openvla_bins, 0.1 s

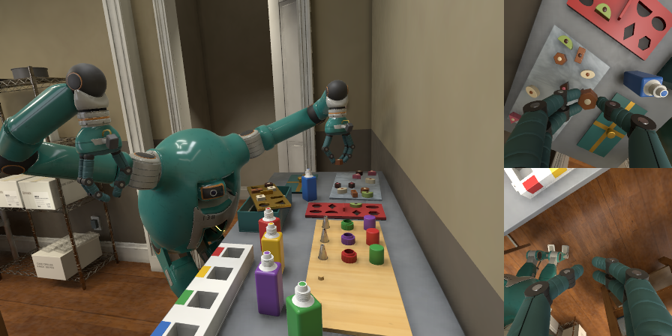R -311 54 662, 9 97 23, -65 23 -72, 12, tips 0 -15 145, 12 14 146, -12 14 147. L 307 -33 1077, 9 97 23, -97 13 -19, 20, tips 0 20 145, 12 -18 146, -12 -16 147. Base. Camera 378, -9 -97 -23

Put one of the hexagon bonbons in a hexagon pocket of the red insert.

128 128 128 128 128 128 23 128 128 128 128 128 128 128 128 128 115 133 113 128 119 125 11 128 128 128 128 128 128 128 128 128 128 128 128
